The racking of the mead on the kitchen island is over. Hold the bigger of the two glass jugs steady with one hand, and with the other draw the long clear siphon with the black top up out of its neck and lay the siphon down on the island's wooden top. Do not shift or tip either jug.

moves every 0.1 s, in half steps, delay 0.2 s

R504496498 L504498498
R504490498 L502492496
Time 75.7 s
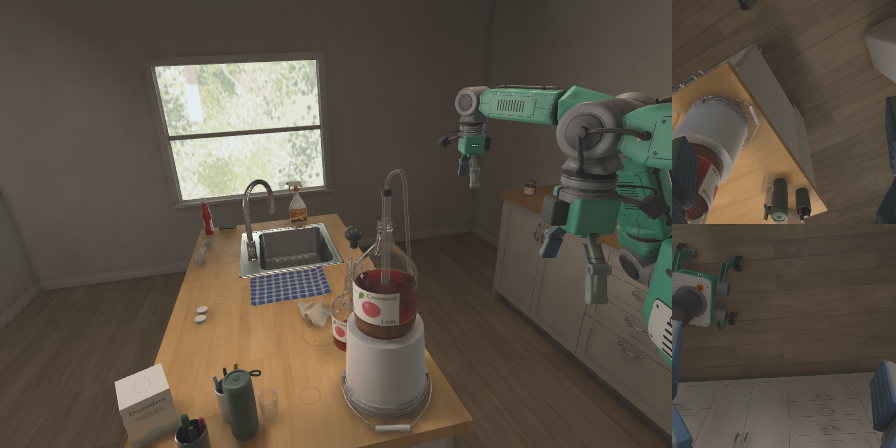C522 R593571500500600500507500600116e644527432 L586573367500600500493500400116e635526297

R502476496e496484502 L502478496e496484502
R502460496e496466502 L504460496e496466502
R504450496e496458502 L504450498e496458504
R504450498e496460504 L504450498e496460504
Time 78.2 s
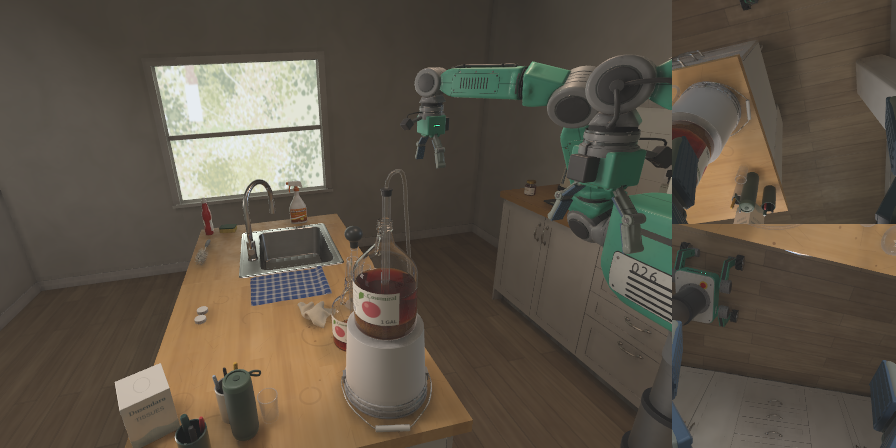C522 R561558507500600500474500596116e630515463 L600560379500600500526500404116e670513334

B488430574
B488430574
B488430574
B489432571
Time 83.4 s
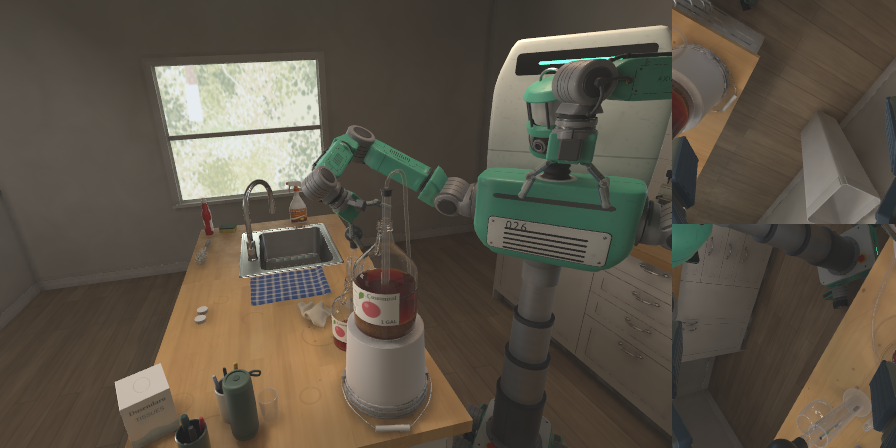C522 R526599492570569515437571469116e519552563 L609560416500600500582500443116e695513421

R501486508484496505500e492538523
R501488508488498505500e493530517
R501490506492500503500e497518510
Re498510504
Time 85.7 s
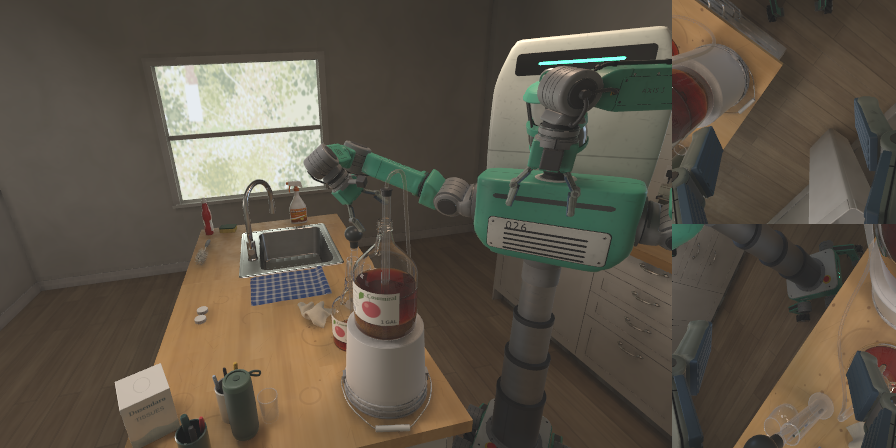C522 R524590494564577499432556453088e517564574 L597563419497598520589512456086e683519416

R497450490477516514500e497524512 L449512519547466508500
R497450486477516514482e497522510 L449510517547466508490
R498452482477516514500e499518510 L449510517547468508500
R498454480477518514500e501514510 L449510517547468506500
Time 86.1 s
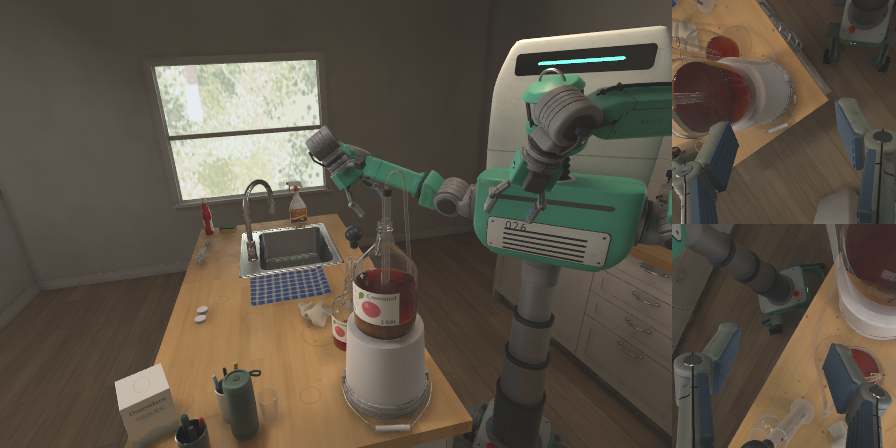C522 R523582492557581483423544453061e517568577 L586566422486588546595525482070e679525410

R500454476475518514500e498510502 L449510519547466506500
R502456472475516514500e498510502 L449510519547466508500
R503462466475516514500e498506500 L449510519547466508500
R505468461477516514500e496508496 L449510519547466508500
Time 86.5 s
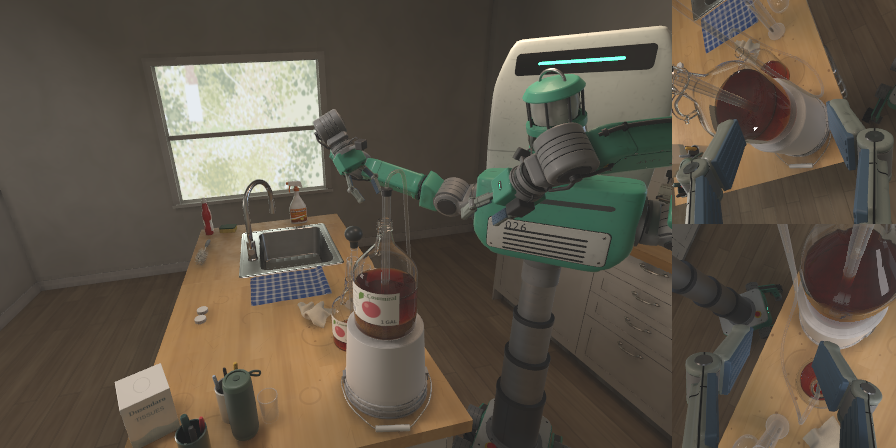C522 R522572488545581462414528458046e517571579 L574569426469567568594529516060e676534401

R506474459477516514500 L447510519547466508500
R508482457477516514500 L449510519545466508500
R510486457479516512500 L450508523547466506500
R512490459483512510500 L450508525547466506500
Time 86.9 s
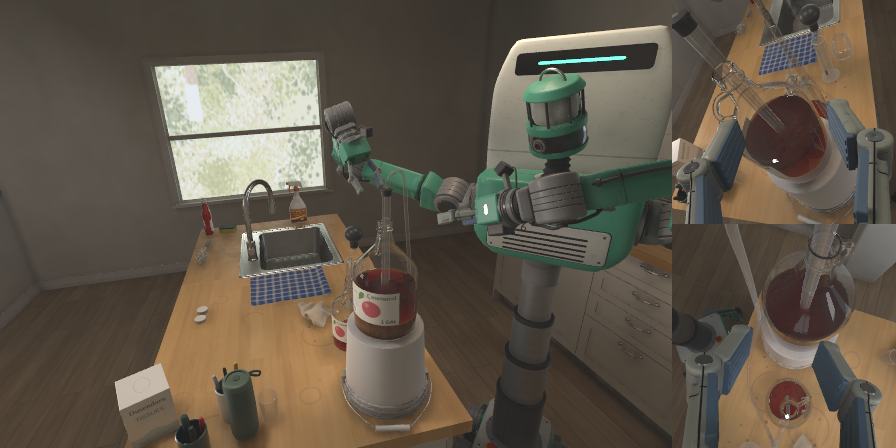C522 R522566479531577444407511465046e516572578 L561572430448539576585522547060e675543393

R513496465489508507500 L448510527541470506500
R511500471 L444512529531476505500
R508500481 L454510530518484504500
R505500490498500500500 L470506525
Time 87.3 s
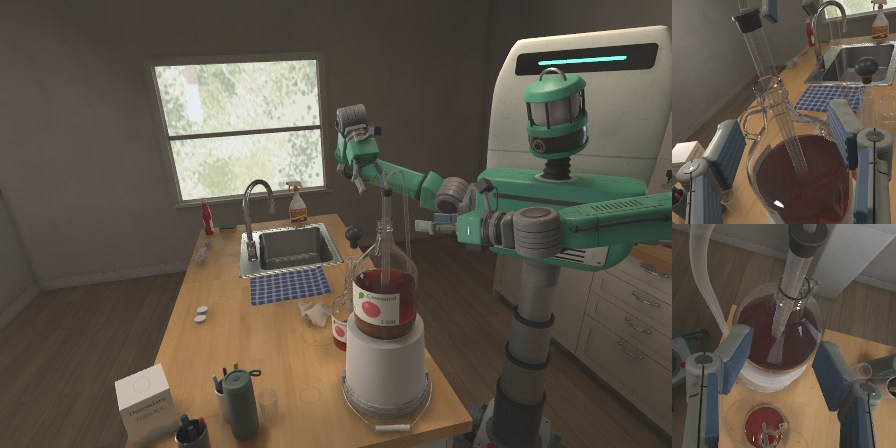C522 R523564470519571433404500473046e516571578 L549575434429513570570505571060e672556386

L487500515502498502500
R506496499 L501496508
hold
hold
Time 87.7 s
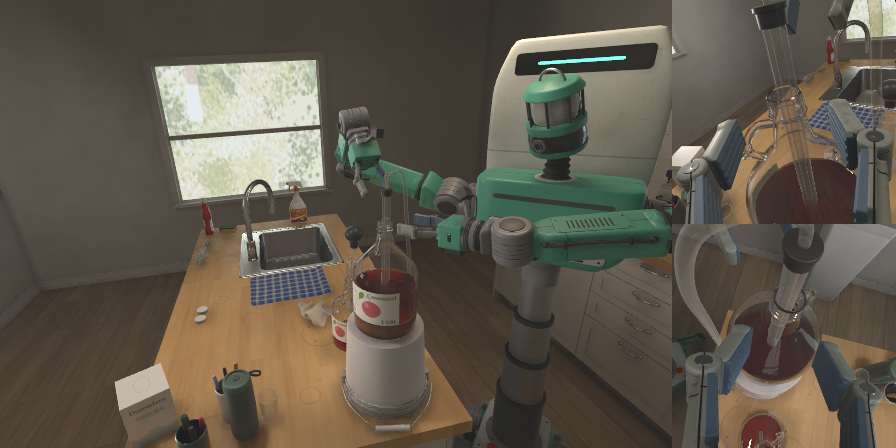C522 R524565467519571432404500473046e516570577 L541577439424506565565500576060e666564387

hold
hold
L504496504
L506494503
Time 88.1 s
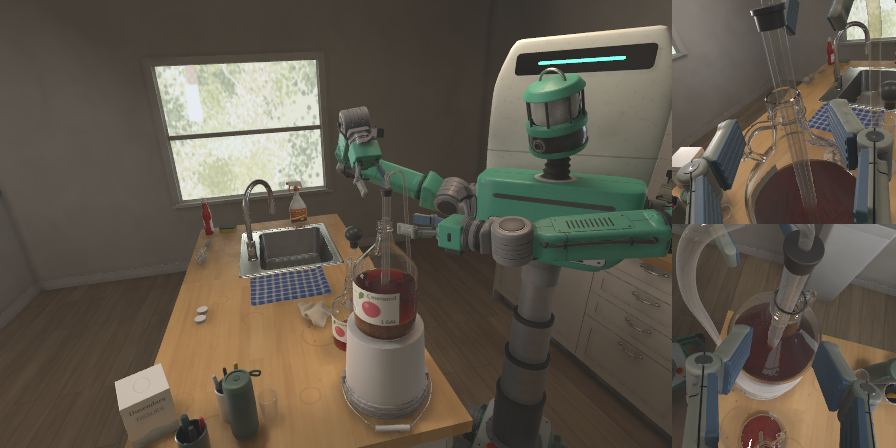C522 R524565467519571432404500473046e516569577 L541577439424505565565500576060e666564387

L508494503
hold
hold
hold
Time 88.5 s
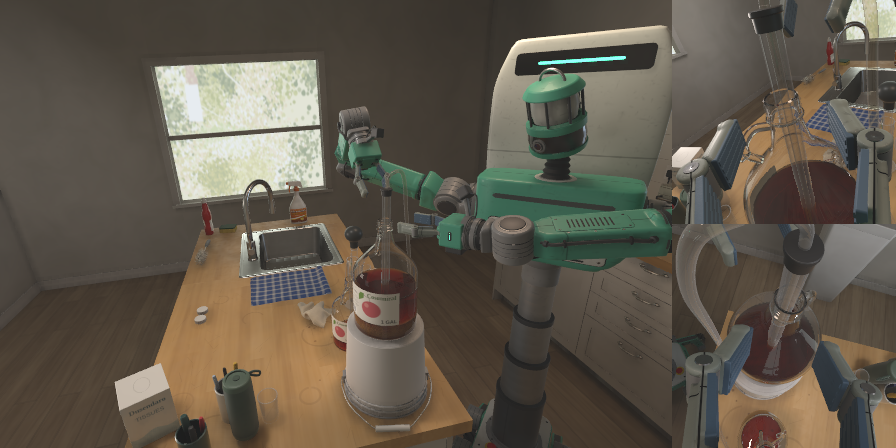C522 R524565467519571432404500473046e516569577 L542577439424505565565500576060e666563387

R507502491 L493500509
R510508479500500502497 L479504518500500500497
R513514465502500502500 L466508529
R514516457502500500492 L459510534500500502492
R514510457502500500500 L461506534
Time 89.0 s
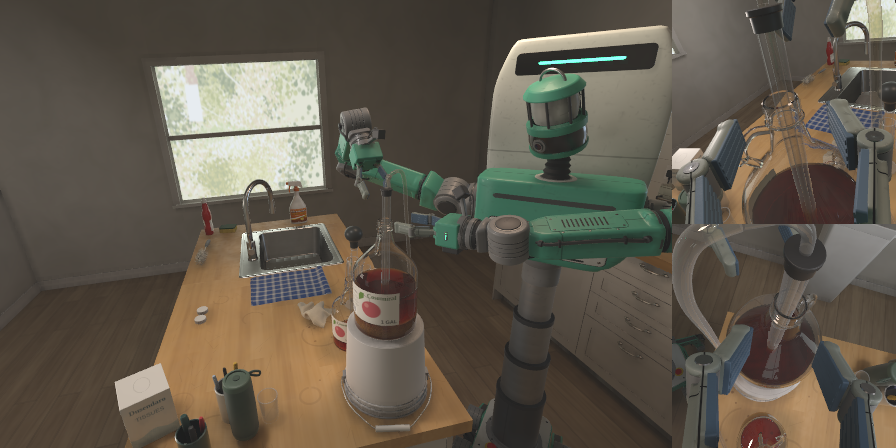C522 R525566464518571432404499473046e516567574 L538577442424506565565500576060e661564390

R515500463502500502495 L467500531500498500494
R514496473 L478496526
R511496483 L489496517
R507496491 L497496508
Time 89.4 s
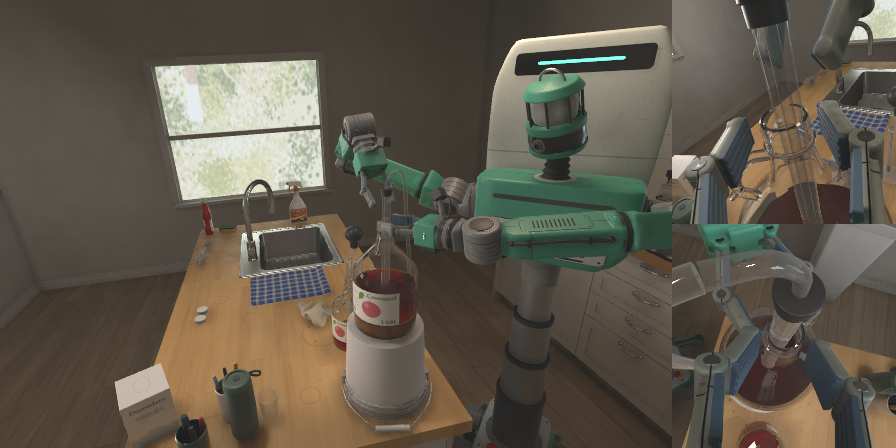C522 R527569456518572433404500473033e516563569 L530579448425505565566500576046e654566395

hold
hold
L506496499500500500460
L506496499500500500460
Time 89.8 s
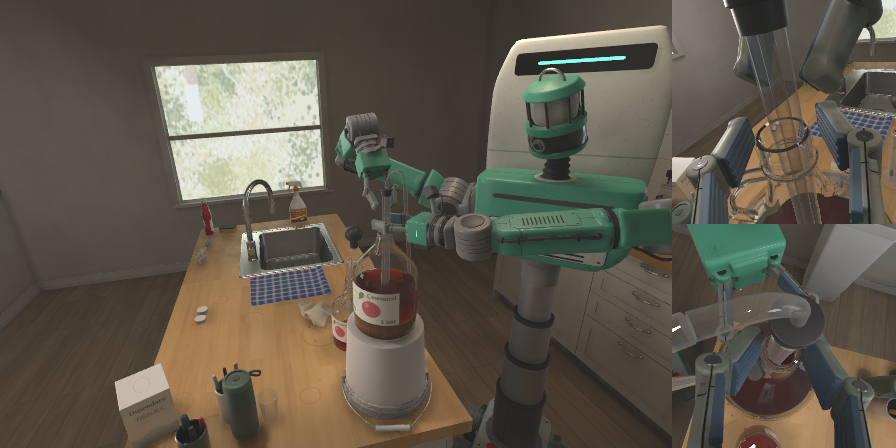C522 R528569453518572433404499473033e516561567 L527579450424505565565500576046e652566397

L506496499500500502460
L504498502500500502460
L504498502500500500490
L506498501500500500490
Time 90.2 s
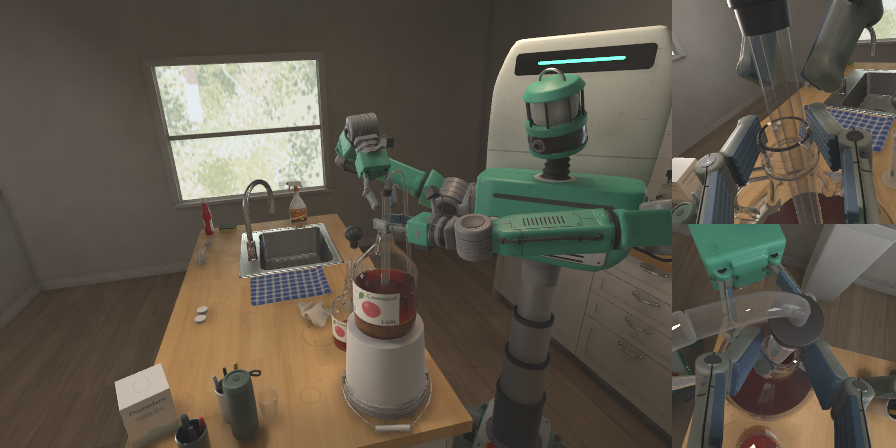C522 R528569453518572433404499473033e516561567 L527579450424505565565500576032e652567397

L506498501500500500490
hold
R506496501500500500467
hold
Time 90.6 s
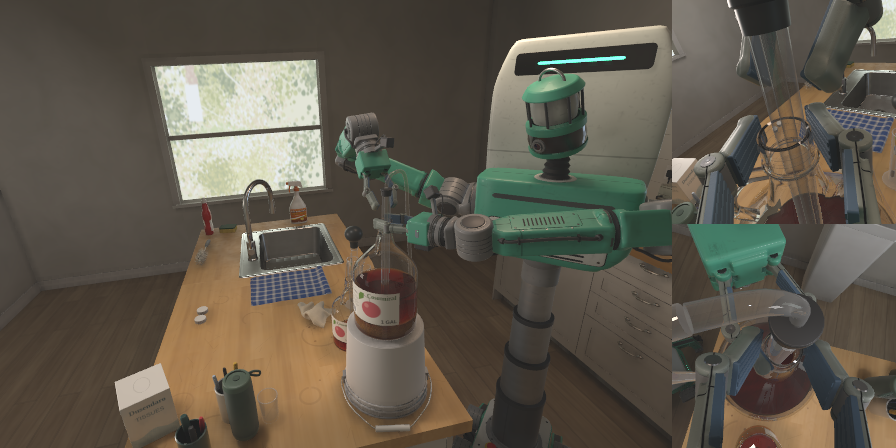C522 R528569453518572433404499473033e516561567 L527579450424505565565500576032e652567397

hold
R504496500
hold
hold
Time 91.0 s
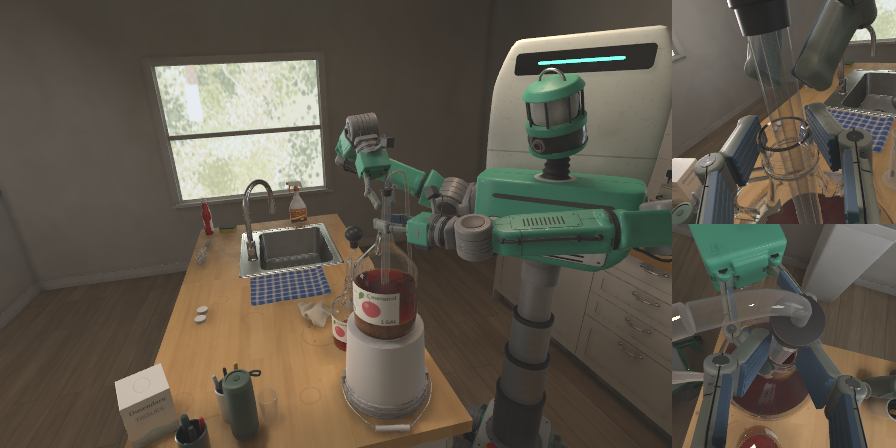C522 R528569453518572433404500473021e516561567 L527579450424505565565500576032e652567397

hold
hold
hold
R504486502
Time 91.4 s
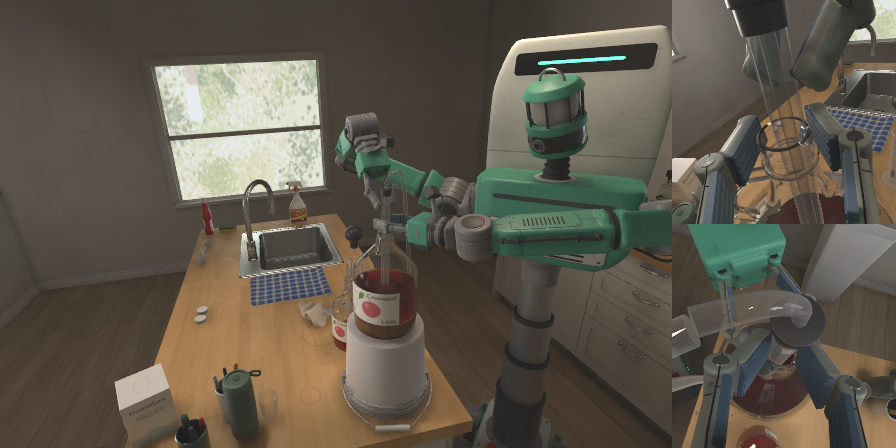C522 R528569453518572433404499473021e516561567 L527579450424505565565500576032e652567397

R504472500
R504450498
R501430494
R502412496498500500500e508468473
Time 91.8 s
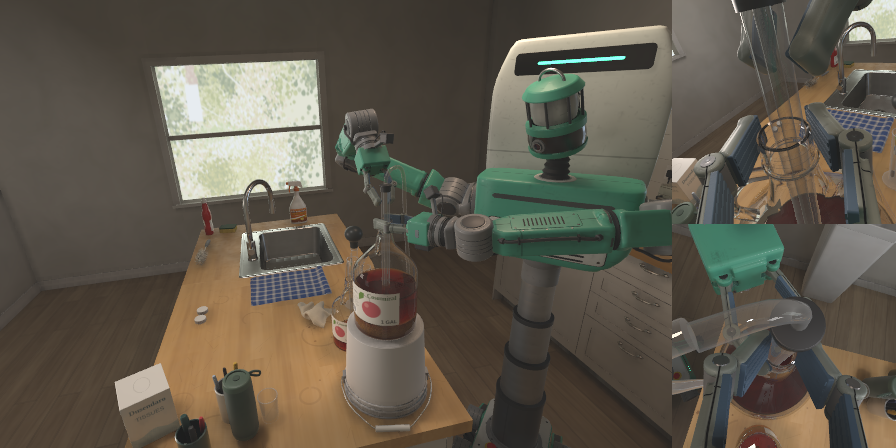C522 R528565453518572433404500473021e516560567 L527579450424505565565500576032e652567397

R504398498496500500500
R506392499496500498500
R506390499494500499500
R506392499494500501500
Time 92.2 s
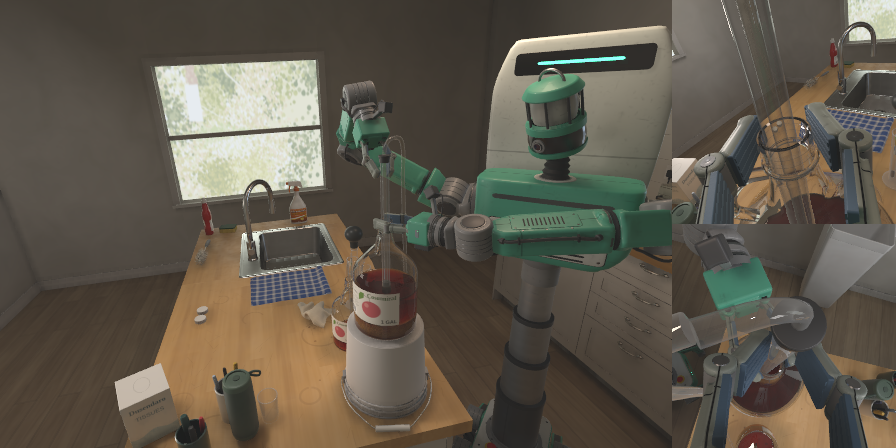C522 R527544452519571432404500473021e520549560 L527579450424505565565500576032e652567397

R506392501494500501500
R506392501494502501500e523458462
R504392502494502499500
R506392499494500499500
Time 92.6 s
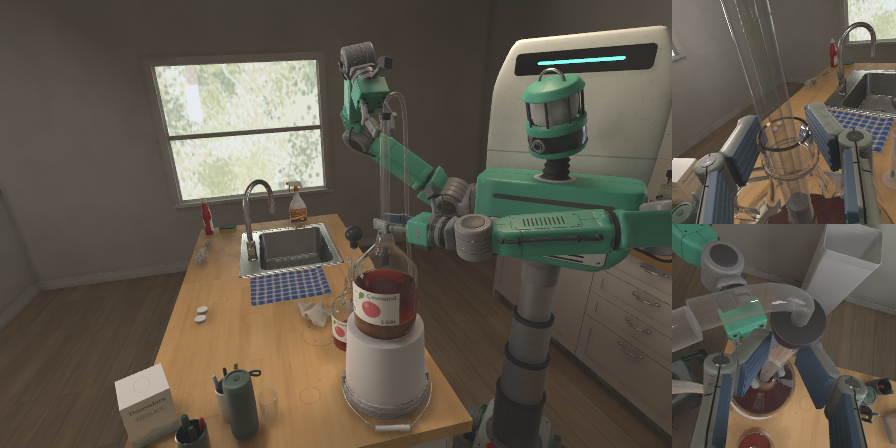C522 R527524452520569430404500473021e524541556 L527579450424505565565500576032e652567397

R506394499494500501500
R506406499
R506422501
R506444499498500498500
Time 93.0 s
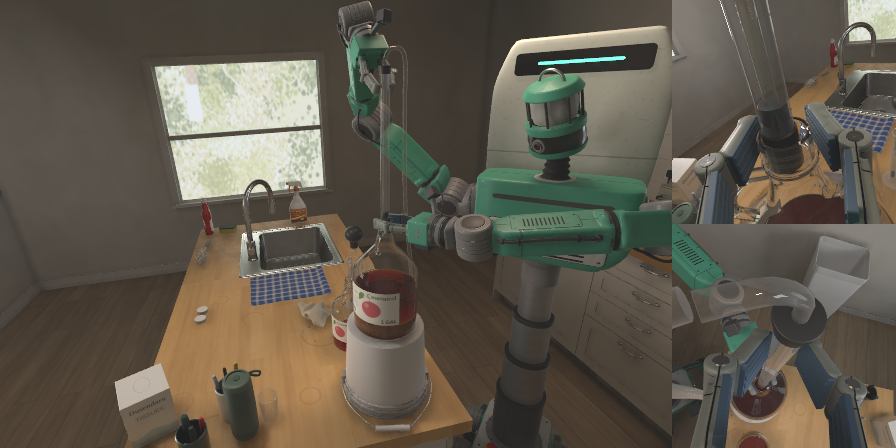C522 R527499452520566428404499473021e534528543 L527579450424505565565500576032e652567397

R504464500
R504484500
hold
hold
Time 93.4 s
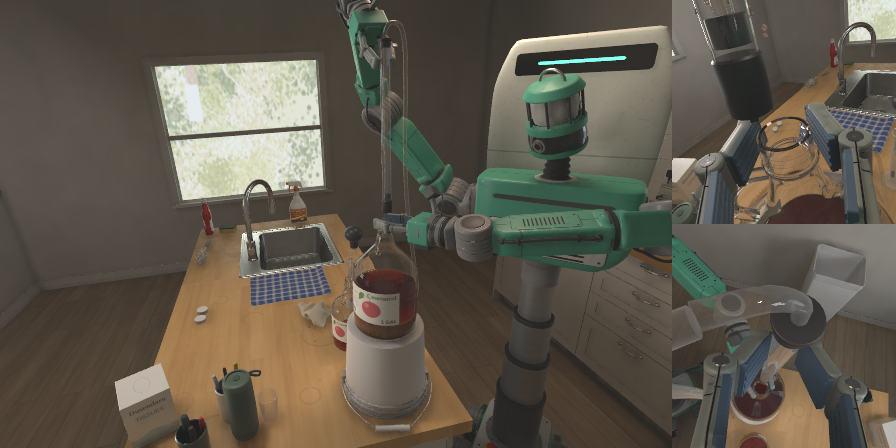C522 R527491452520565427404500473021e539523537 L527579450424505565565500576032e652567397

hold
hold
R495500510
R484506522500502502500
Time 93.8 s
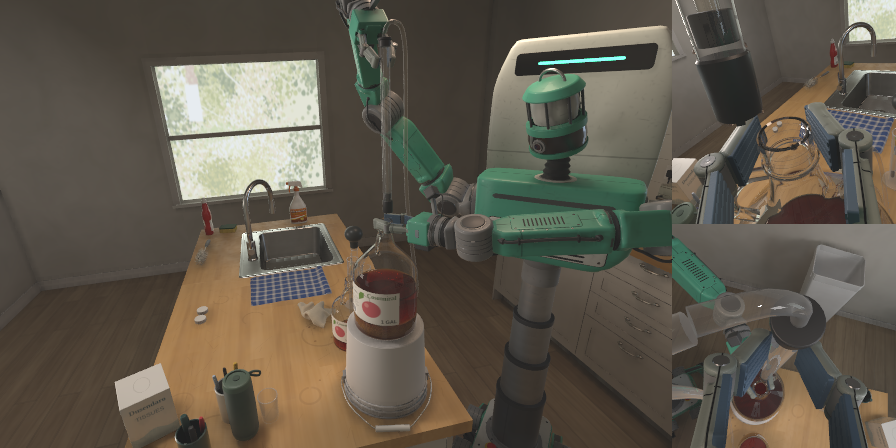C522 R527491452520565427404500473021e539523537 L527579450424505565565500576032e652567397

R463514539500508500500
R443524555500514500500e466532543
R429532562500520500500
R423540563500522500500
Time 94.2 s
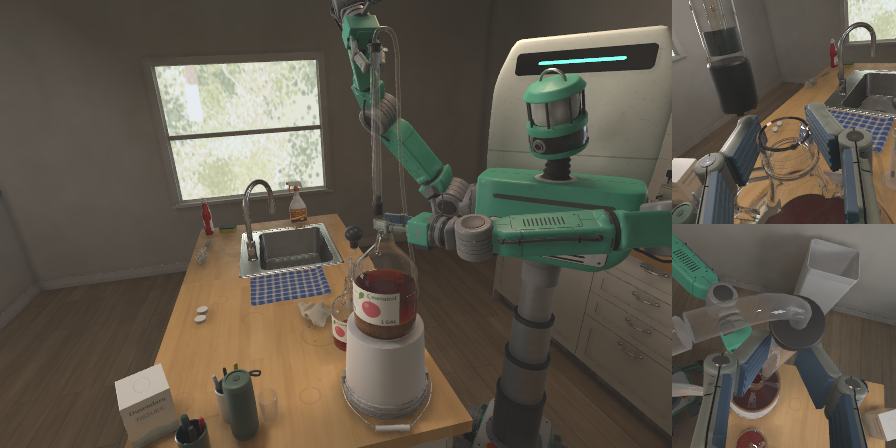C522 R521494458517566426403500477021e537525541 L527579450424505565565500576032e652567397

R423544561500522500500
R423548559500524504500
R425554555500524504500
R424558549500520504500e468556543
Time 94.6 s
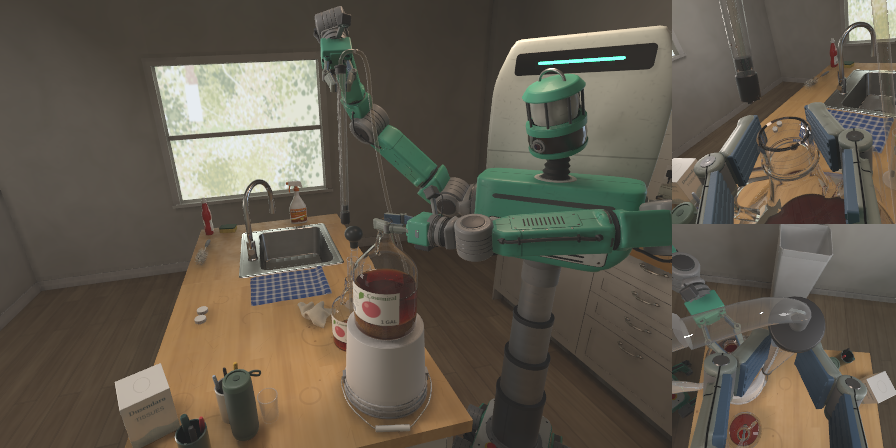C522 R503504471505565424400499493021e530533554 L527579450424505565565500576032e652567397

R423562543500518504500e462562527
R421564537500520504500e468562525
R423564535501520506500e476556526
R427566533501518506500e476556522
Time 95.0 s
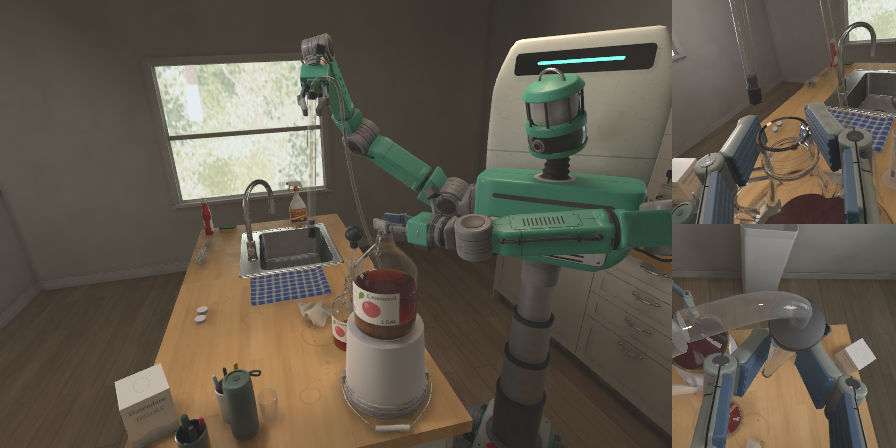C522 R485518481491565425400496509021e524545565 L527579450424505565565500576032e652567397

R425568533501518506500e476558518
R424568531503518506500e481554518
R424570529503518508500
R426570527503520508500
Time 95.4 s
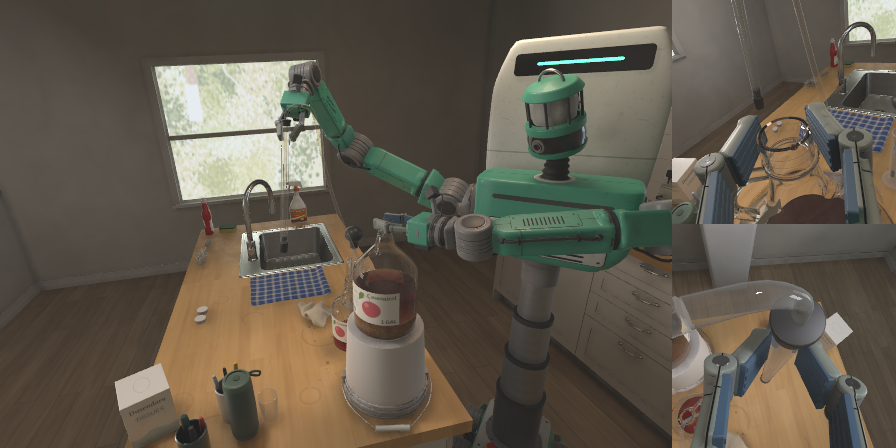C522 R467533488477565427403491522021e519557571 L527579450424505565565500576032e652567397

R426572527503520508500
R426572525503518508500
R428576522503518508500
R431578518503520508500
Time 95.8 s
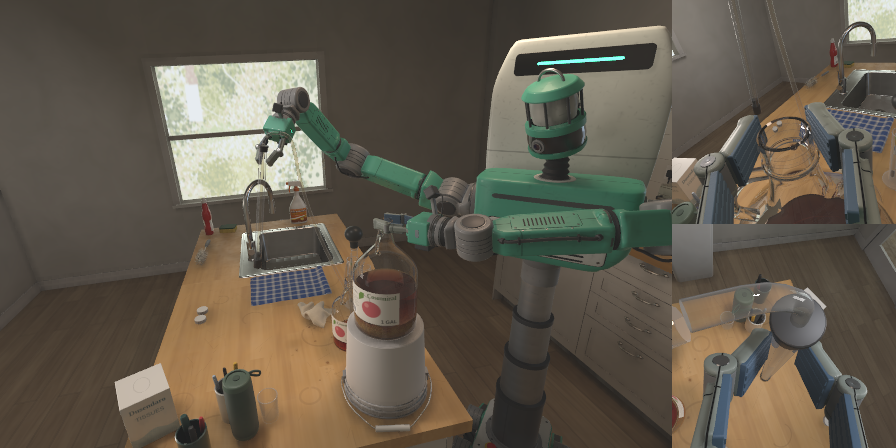C522 R447552494463565434408485537021e516569576 L527579450424505565565500576032e652567397

R437580514503520510500
R439584511505518510500
R441586511505516508500
R445588509505516508500
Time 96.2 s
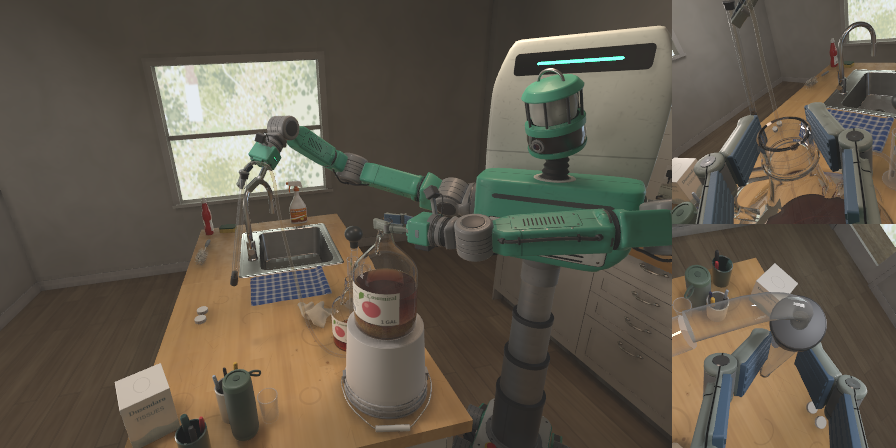C522 R434568497451564441415479548021e515575578 L527579450424505565565500576032e653567397

R448590507505514510500
R454594504507512509500
R460596502507510511500
R466598499507508511500
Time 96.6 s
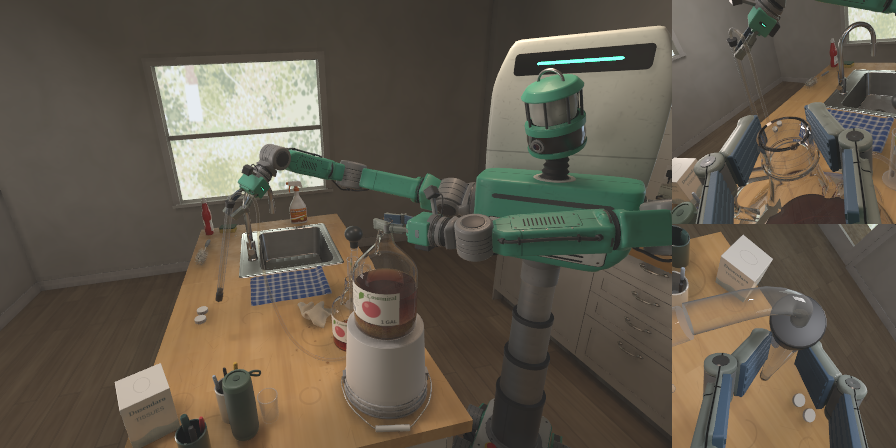C522 R420589498441563449422472556021e515581578 L527579450424505565565500576032e653567397

R475600494509506513500
R483602491511504513500
R497602486511500515500
R510600481514498519500
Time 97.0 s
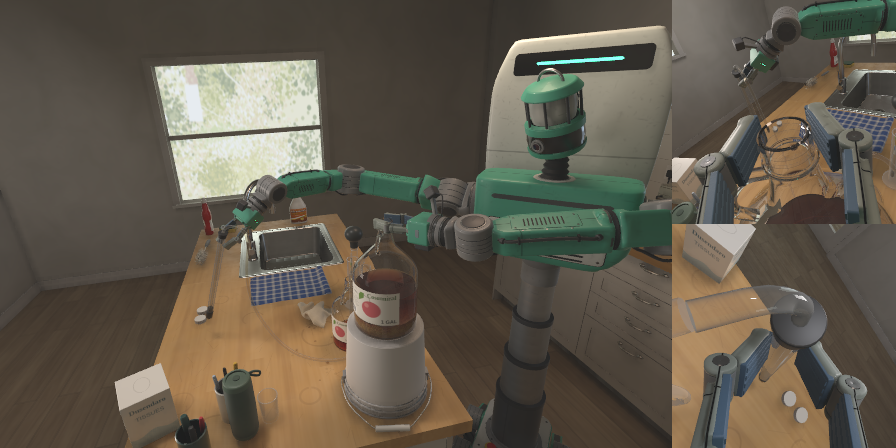C522 R412612497433560457428461558021e513584577 L527579450424505565565500576032e653567397

R526588474518494521500
R539572464522486518500
R545554464525478512500
R543540468525472508500
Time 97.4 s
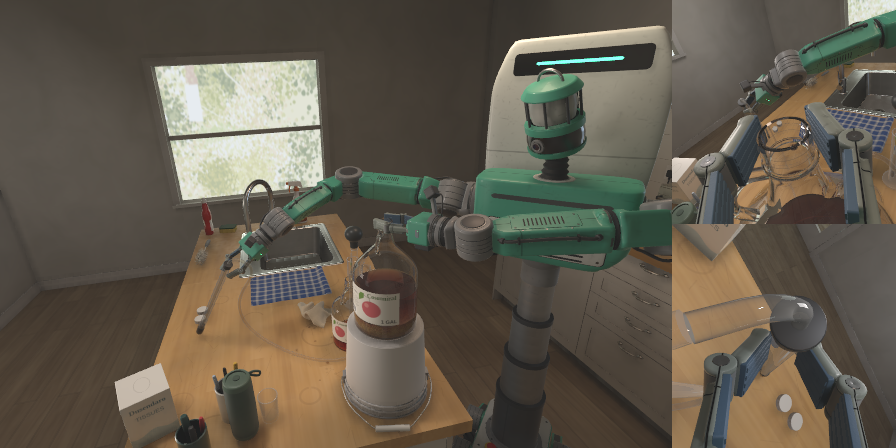C522 R414633493426555461433445550021e512587575 L527579450424505565565500576032e653567396

R542532472527472506500e492502483
R538532475527472506500
R536536473526472502500
R534536475526474502500
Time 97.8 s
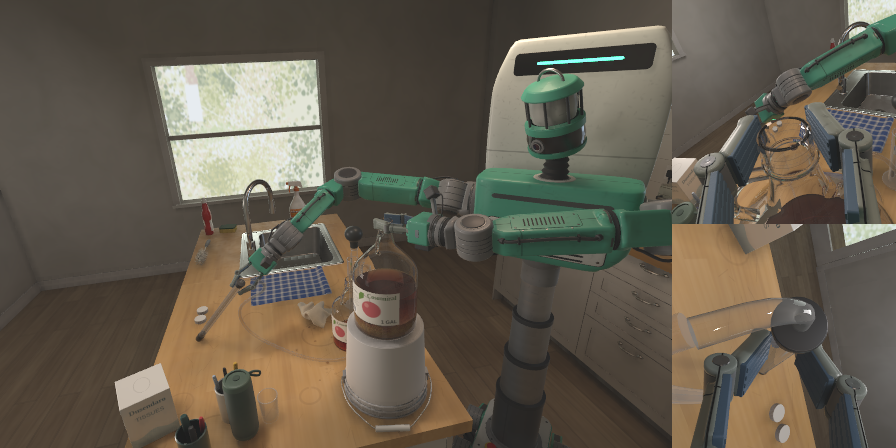C522 R422643486430558459430433524021e511587573 L527579450424505565565500576032e653567396

R534540475528476502500
R536544477530476499500
R534546477530478497500
R530546477532480497500
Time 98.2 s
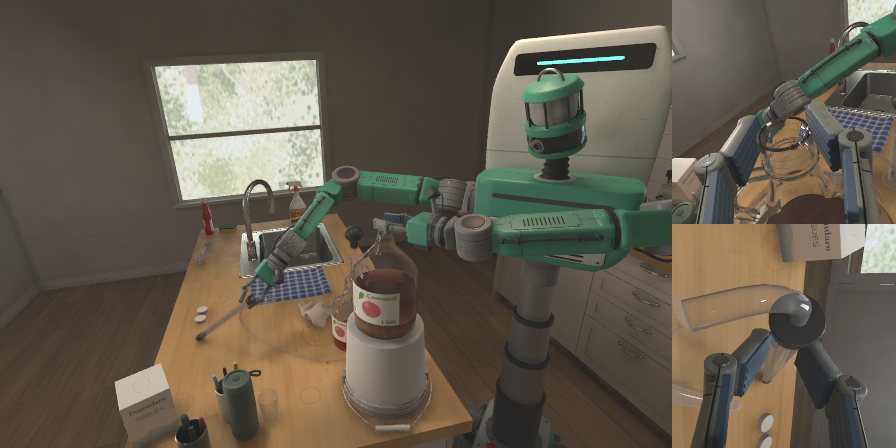C522 R429652480437566459430429495021e510586568 L527579450424505565565500576032e653567396

R528548477534480497500
R526550480534480497500
R527550484532482497500
R525550486534484495500
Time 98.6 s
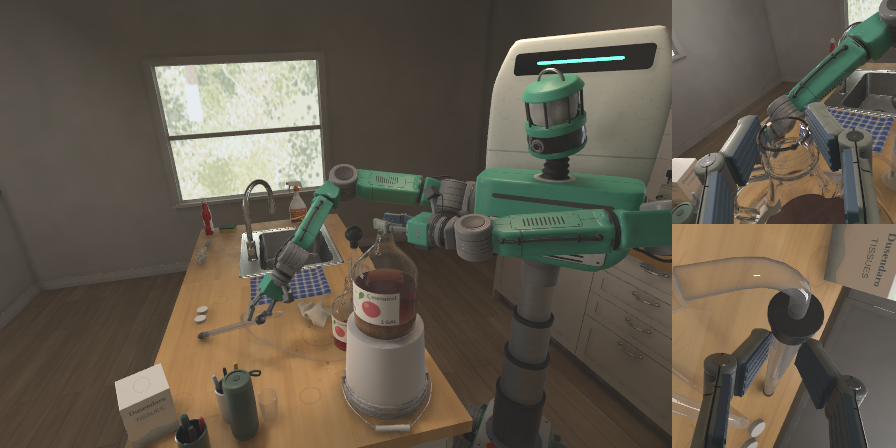C522 R434663475443575467432434467021e507582557 L527579450424505565565500576032e653567397

R521550486536486493500
R519550486536486493500e497518416
R517552486536488493500e499532416
R517554490536490493500e501542416
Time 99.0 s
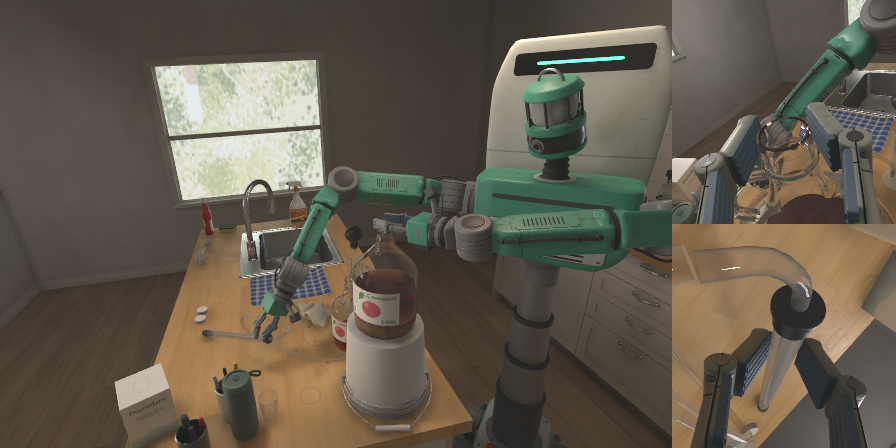C522 R438676471450584481435449444021e506580541 L527579450424505565565500576032e653567397

R515554491532494499500
R511556493526496504500
R510546495519498506500
R508536499511500509500
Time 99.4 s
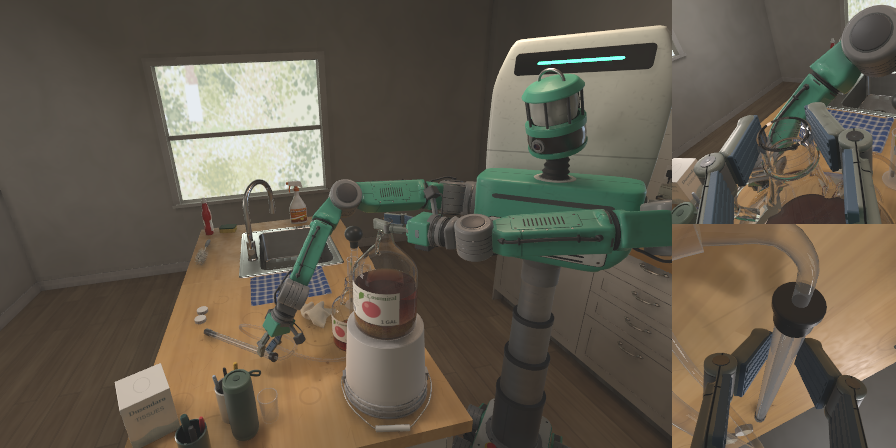C522 R440689469453588500438467428021e507586525 L527579450424505565565500576032e652567397

R506522501507500509500
R504516502505500508500
R504504500
hold
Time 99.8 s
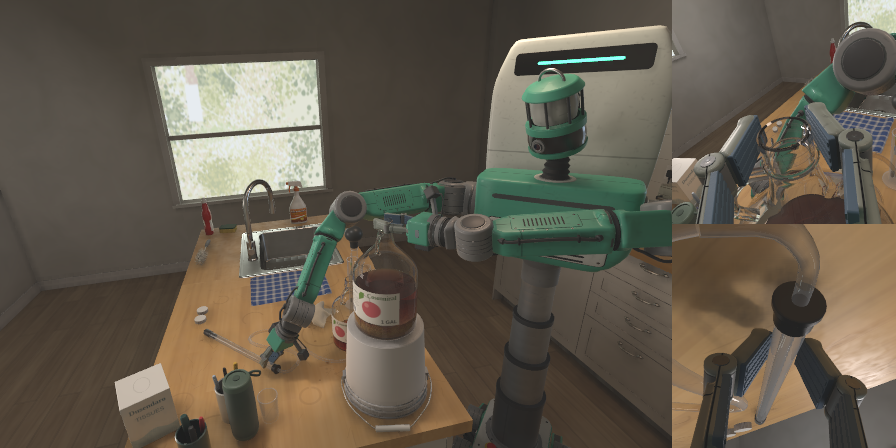C522 R441697468448585507441469426021e509592515 L527579450424505565565500576032e652567397

R504492502
hold
hold
R504494502502500500521 L504498502500500500527
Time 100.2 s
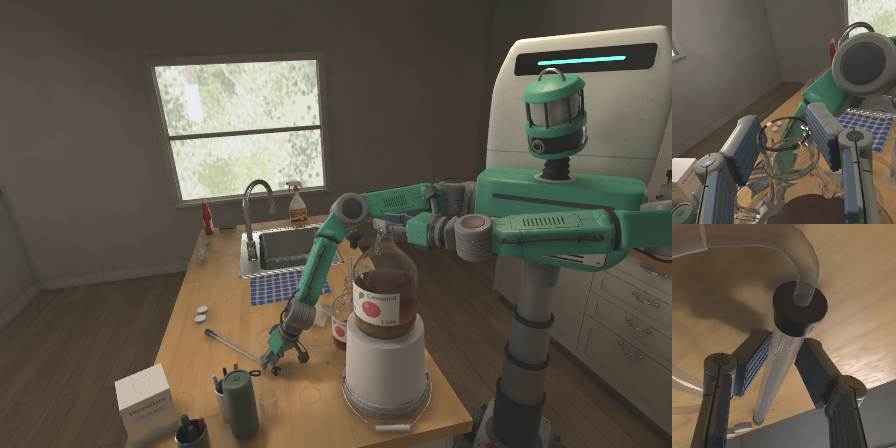C522 R441698468447584507441469426021e509593513 L527579450424505565565500576032e652567397

hold
hold
hold
hold
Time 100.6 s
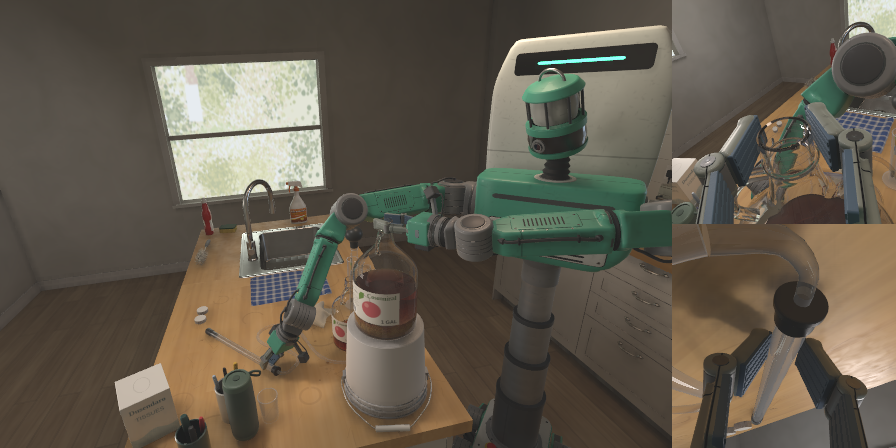C522 R441698468447584508441470425027e509593513 L527579450424505565565500576037e652567397

hold
hold
R504488502 L508496499
R504480502 L512496495
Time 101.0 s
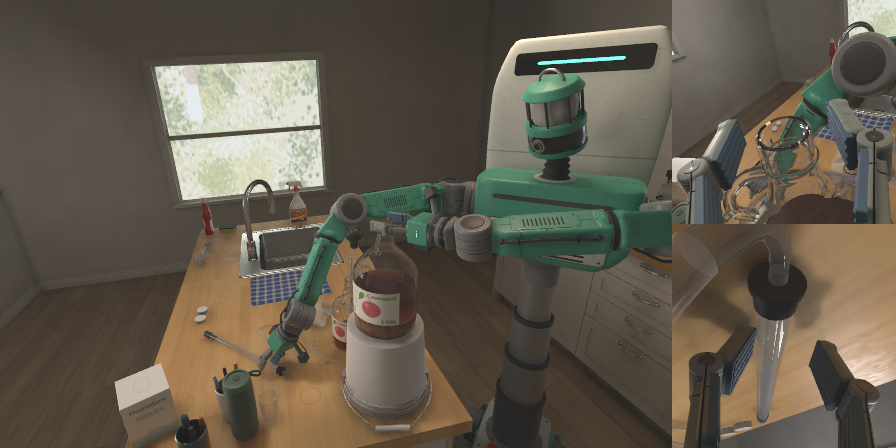C522 R441698468447584508441470425042e509593513 L527579450424505565565500576060e652567397

R504462502 L523494486e507504491
R506442503 L536494475e518502480
R506422503 L547494464e530496473
R506410501e496458528 L555492459e536494471
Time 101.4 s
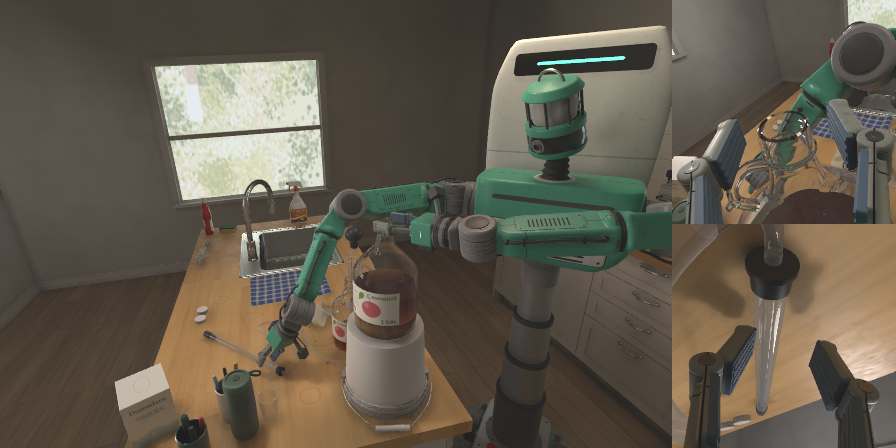C522 R440693468447584508441470425042e509590514 L530579448424505565565500576060e654567395

R506406501e498460528 L556492457e540496470
R504406502e502460526 L554492457e540496472
R502416502 L547494464e532496479
R504432502 L536496475e521496488
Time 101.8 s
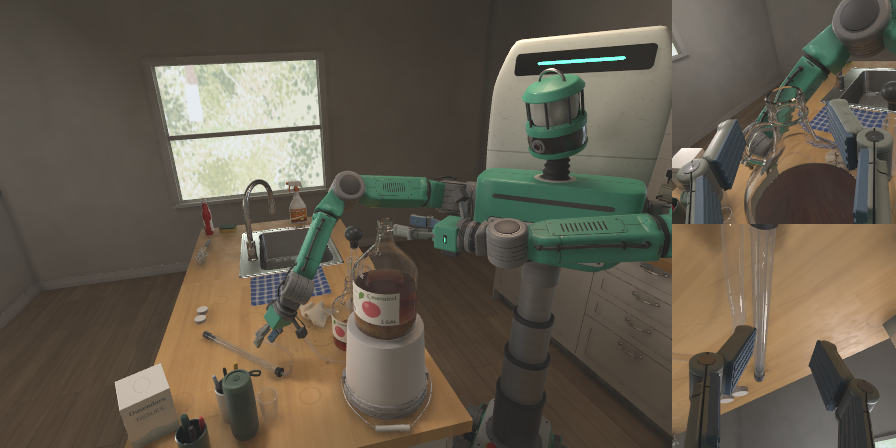C522 R441672469447584508441470425042e509576523 L542578438424505565565500576060e667565385

R502452502 L523498484e510498495
R502468502 L513498491
R502480502 L508498497
hold
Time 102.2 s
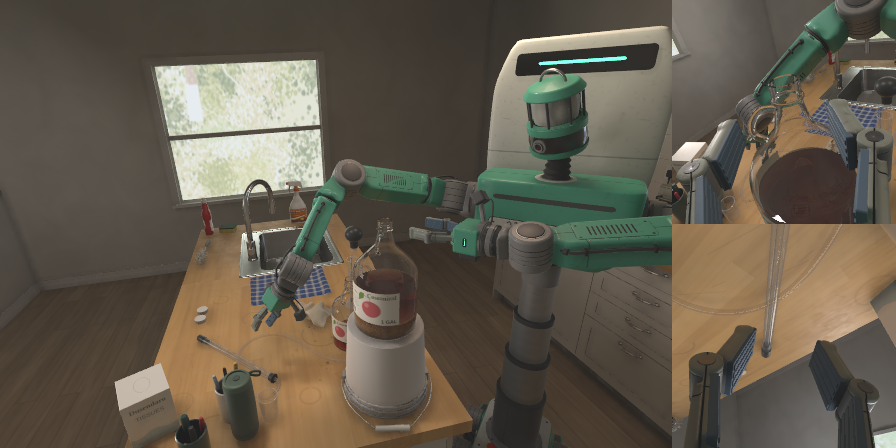C522 R441661468447584508441470425042e509572526 L547578433424505565565500576060e672565383

hold
hold
hold
hold
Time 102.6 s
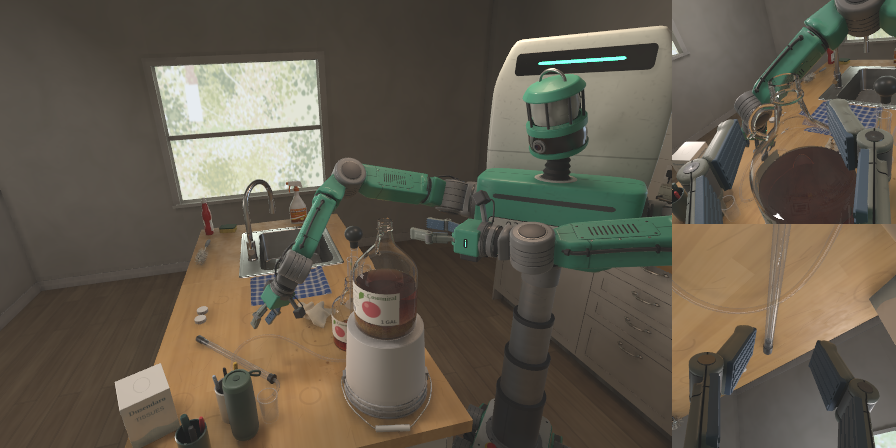C522 R441660469447584508441470425042e509570527 L547578433424505565565500576060e672565382

hold
hold
hold
hold
